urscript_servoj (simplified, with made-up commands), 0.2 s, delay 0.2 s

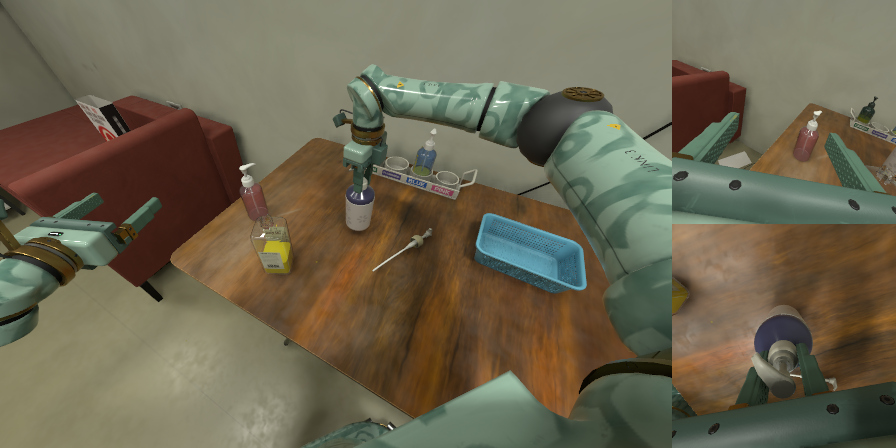R joints 101 37 -95 74 -120 104 150, 595 -254 173, -1 0 -100, 58 -82 -1, 30. L joints 74 67 -82 121 -7 -34 -79, 591 216 261, 90 -42 -14, -42 -91 -2, 100. Torso joints 273. Base. Head -20 48. Camera 166 -30 556, 63 -23 -74, -34 -94 0
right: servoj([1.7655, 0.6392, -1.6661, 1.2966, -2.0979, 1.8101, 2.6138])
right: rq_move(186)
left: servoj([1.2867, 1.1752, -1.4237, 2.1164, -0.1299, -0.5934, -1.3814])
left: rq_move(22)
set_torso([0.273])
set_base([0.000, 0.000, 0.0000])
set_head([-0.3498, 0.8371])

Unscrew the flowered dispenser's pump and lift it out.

right: servoj([1.7678, 0.6441, -1.6657, 1.3039, -2.0983, 1.8118, 2.6150])
right: rq_move(199)
left: servoj([1.2889, 1.1764, -1.4247, 2.1227, -0.1253, -0.5989, -1.3838])
set_base([-0.012, -0.008, -0.0199])
set_head([-0.3468, 0.8367])
